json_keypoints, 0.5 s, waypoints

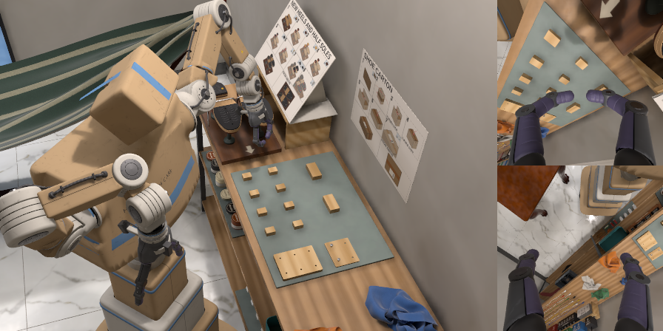R 279 -238 500, 0 0 -100, 0 100 0, 126, tips 0 -74 146, 0 74 147. L 104 577 161, 31 3 -95, -6 100 1, 17, tips 0 17 130, 0 -16 131. Base. Camera 818 -795 1619, -35 61 -72, 86 51 1
{"right": {"points": [279.1, -237.4, 620.4, 278.9, -310.8, 500.6, 278.8, -164.7, 500.1], "thumb": [0.0, -74.4, 146.1], "index": [0.0, 73.7, 146.7]}, "left": {"points": [66.8, 574.1, 274.6, 102.9, 595.5, 160.7, 105.2, 559.1, 160.5], "thumb": [0.0, 16.8, 129.7], "index": [0.0, -16.3, 130.6]}, "base": [0.0, 0.0, 0.000]}

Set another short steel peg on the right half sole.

{"right": {"points": [279.5, -238.1, 620.2, 279.3, -311.3, 500.3, 279.3, -165.2, 500.0], "index": [0.0, 73.6, 146.8]}, "left": {"points": [233.8, 478.4, 224.9, 269.8, 499.2, 110.8, 272.2, 462.4, 110.8], "index": [0.0, -15.9, 130.6]}, "base": [0.0, -0.1, 0.000]}
